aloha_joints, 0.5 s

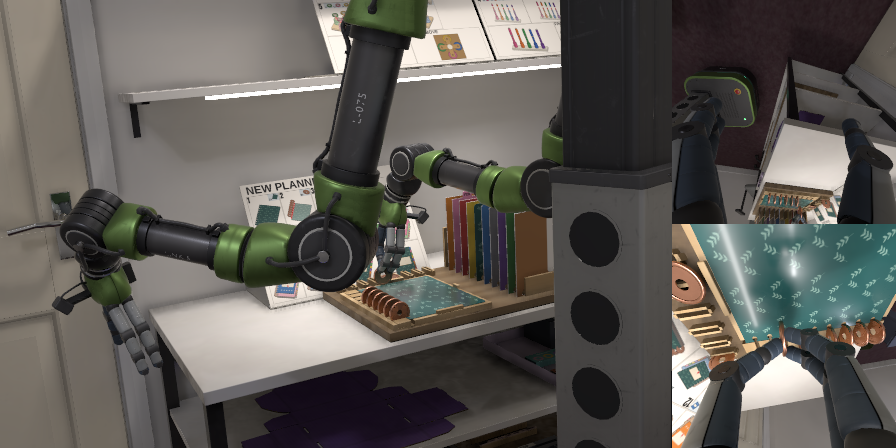R joints -2 8 93 1 -63 -157, 577 -160 875, -2 28 -96, -96 26 10, 0, tips 0 -8 144, 12 8 146, -12 7 146. L joints 38 9 94 34 -79 143, 493 440 893, -2 -21 -98, 100 -7 0, 126, tips 0 75 145, 12 -74 147, -12 -74 147. Torso joints 696. Base. Camera -581 830 1295, 78 -59 -21, -61 -79 -8
[0.665, 0.154, 1.640, 0.592, -1.374, 2.491, 1.00, 0.000, 0.075, 0.145, 0.012, -0.074, 0.147, -0.012, -0.074, 0.147, -0.038, 0.137, 1.618, 0.023, -1.108, -2.732, 0.00, 0.000, -0.008, 0.144, 0.012, 0.008, 0.146, -0.012, 0.007, 0.146, 0.696, 0.000, 0.000, 0.000]

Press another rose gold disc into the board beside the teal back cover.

[0.665, 0.154, 1.640, 0.592, -1.374, 2.490, 1.00, 0.000, 0.076, 0.145, 0.012, -0.074, 0.147, -0.012, -0.074, 0.147, -0.047, 0.137, 1.577, 0.053, -1.071, -2.782, 0.00, 0.000, 0.018, 0.128, 0.012, -0.016, 0.133, -0.012, -0.016, 0.133, 0.696, 0.000, 0.000, 0.000]
